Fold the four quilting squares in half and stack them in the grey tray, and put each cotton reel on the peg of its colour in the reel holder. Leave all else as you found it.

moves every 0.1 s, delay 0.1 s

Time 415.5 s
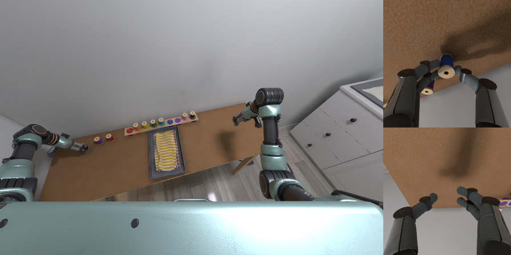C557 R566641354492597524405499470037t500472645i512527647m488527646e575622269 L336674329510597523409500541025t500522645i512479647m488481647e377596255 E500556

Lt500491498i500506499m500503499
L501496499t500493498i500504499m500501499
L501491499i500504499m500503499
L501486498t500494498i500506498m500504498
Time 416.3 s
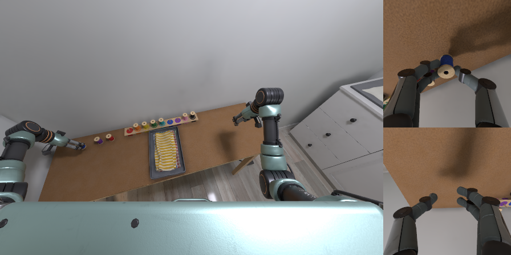C557 R566641354492597524405499470037t500472645i512527647m488527646e575622269 L336667329510597523409500540022t500520645i512479646m488482646e375594252 E500556

L506481498
L513480497
L521480497499501500500
L527482497498501500500t500492498i500507498m500505499
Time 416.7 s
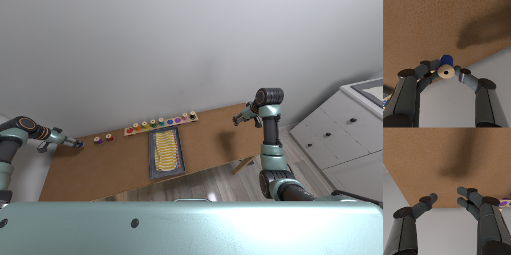C557 R567641354492597524405499470037t500472645i512527647m488527646e575622269 L339659328510597523409500541022t500520645i512479646m488482646e371590246 E500556

L530486499
L532490502499501500500
L531493504t500492497i500508498m500506498
L531494505500501499500
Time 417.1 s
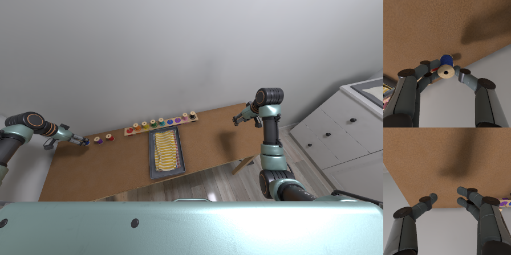C557 R567641354492597524404499470037t500472645i512527647m488527646e575622270 L352654329509597521409500542022t500520645i512479646m488482646e369586241 E500556

L532495505t500491497
L535495506500501500500
L536495507500502500500i500509497
L539495508
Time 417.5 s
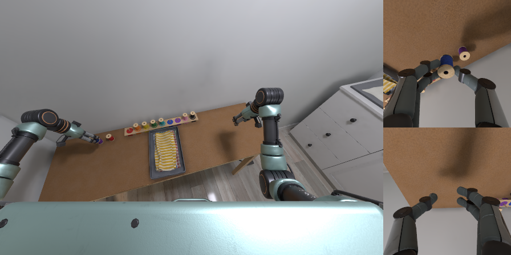C557 R567641354492597524404499470037t500472645i512527647m488527646e575622270 L369652333510597521410500544022t500520645i512480646m488482646e372591242 E500556

L539496509500501500500
L540496509500501500500
L541497509500502500500
L541497510m500506498
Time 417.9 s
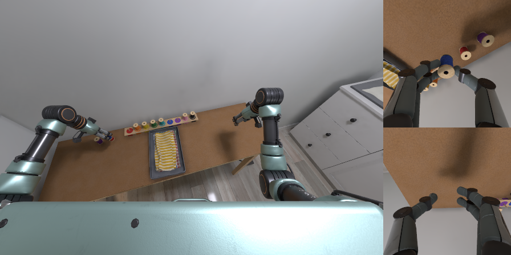C557 R566641354492597524404499470037t500472645i512527647m488527646e575622269 L383651337511597520411500545022t500520645i512480646m488482646e377599245 E500556

L541497510t500490496
L541498510500501500500m500507498
L540499510
L539499511500502500500
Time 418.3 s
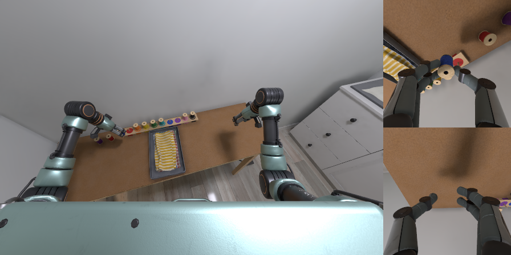C557 R566641354492597524404499470037t500472645i512527647m488527646e574622269 L401650342511597520411500546021t500519645i512480646m488482646e390611251 E500556

L539499513
L538499514
L538499515500501500500
L536499517
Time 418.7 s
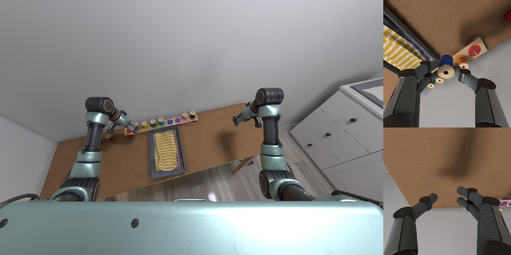C557 R566641354492597524404499470037t500472645i512527647m488527646e574622269 L417650348511597520412500548021t500519645i512480646m488482646e407619260 E500556

L535499518501501500500
L533500517
L532500517500501500500
L531499517
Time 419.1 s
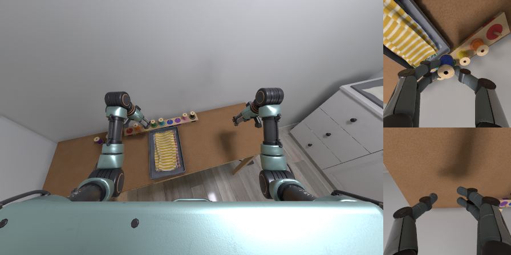C557 R566641353492597524404499470037t500472645i512527647m488527646e574622269 L432651356512597520413500549021t500519645i512480646m488482646e424621269 E500556

L530499517501501500500
L527500517501501500500
L525500516500501500500
L524500516500501500500
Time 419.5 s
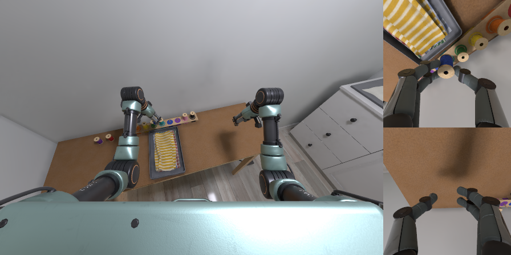C557 R566641353492597524404499470037t500472645i512527647m488527646e574622269 L444651364512597520414500551021t500519645i512480646m488482646e437619276 E500556

L524500517
L522502518501501500500
L521503519
L519505518
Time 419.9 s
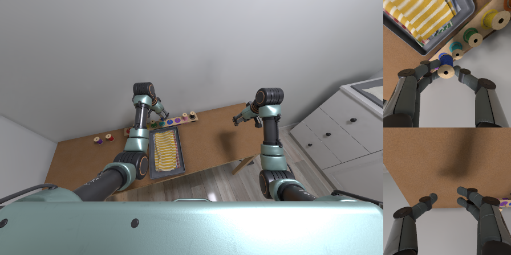C557 R566641353492597524404499470037t500472645i512527647m488527646e574622269 L455652372512597520415500552021t500519645i512480646m488482646e445615282 E500556

L514505514
L509506509
L504506505500501500500
L502508501
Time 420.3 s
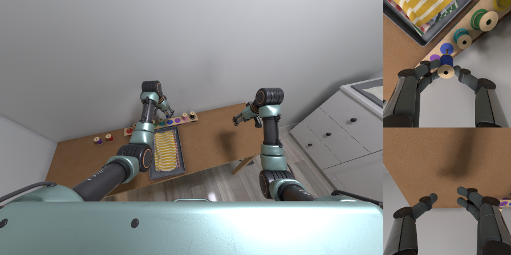C557 R566641353492597524405499470037t500472645i512527647m488527646e574622269 L460655378512597519415500552021t500519645i512480646m488482646e449610287 E500556

L500509500
L500507498
L499503498501500500500
hold
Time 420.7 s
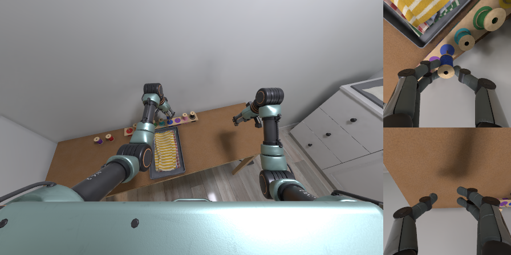C557 R566641353492597524405499470037t500472645i512527647m488527646e574622269 L461659378512597519415500553021t500519645i512480646m488482646e449609288 E500556

hold
hold
hold
L499499499
hold
L499499499
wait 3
L500501499
L500504500
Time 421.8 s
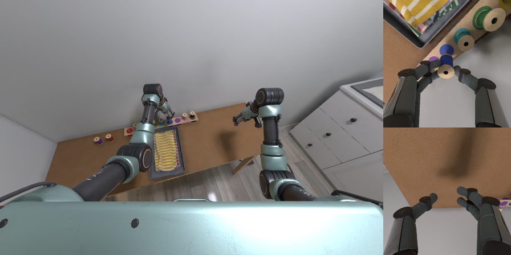C557 R566641353492597524405499470037t500472645i512527647m488527646e574622269 L460659379512597520415500553021t500519645i512480646m488482646e449610287 E500556

L500505500
L500504500
L500504499
L499504499
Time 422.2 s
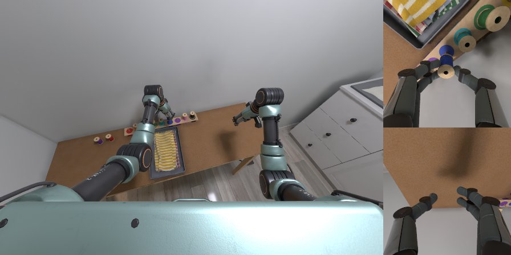C557 R566641353492597524405499470037t500472645i512527647m488527646e574622269 L460661379512597520415500553021t500519645i512480646m488482646e449610288 E500556

L499505498
L500504499
L500505499
L500504499
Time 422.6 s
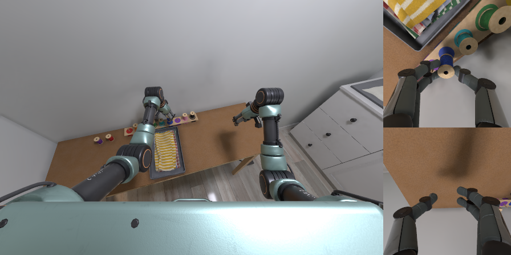C557 R566641353492597524405499470037t500472645i512527647m488527646e574622269 L460664379512597520415500553021t500519645i512480646m488482646e449610288 E500556

L499505499
L499505499
L500504499
L500504498
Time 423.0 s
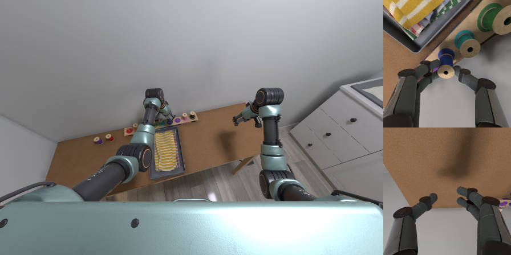C557 R566641353492597524405499470037t500472645i512527647m488527646e574622269 L460666379512597520415500553021t500519645i512480646m488482646e449610288 E500556

L500505498
L499505499
L499504499
L500504499
